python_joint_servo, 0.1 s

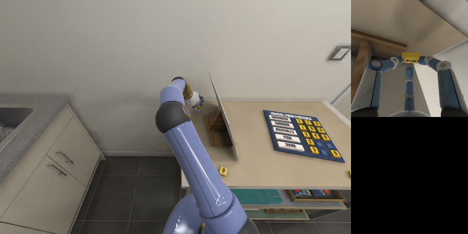R joints -40 54 -46 73 1 51 14, 683 17 101, 30 -51 -81, 95 5 31, 27, tips 0 -24 147, 21 17 146, -12 7 142. Torso joints 505. Base. Camera 21 153 682, 70 1 -71, 1 -100 0
arm.servo_j([-0.692, 0.935, -0.797, 1.272, 0.025, 0.890, 0.236])
arm.gripper.move(0.027)
arm.move_thumb(0.000, -0.024, 0.147)
arm.move_index(0.021, 0.017, 0.146)
arm.move_middle(-0.012, 0.007, 0.142)
torso.move(0.505)
base.move(0.000, 0.000, 0.000)

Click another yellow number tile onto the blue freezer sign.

arm.servo_j([-0.739, 0.930, -0.825, 1.292, 0.019, 0.948, 0.306])
arm.gripper.move(0.012)
arm.move_thumb(0.000, -0.013, 0.143)
arm.move_index(0.013, 0.003, 0.141)
arm.move_middle(-0.011, 0.006, 0.142)
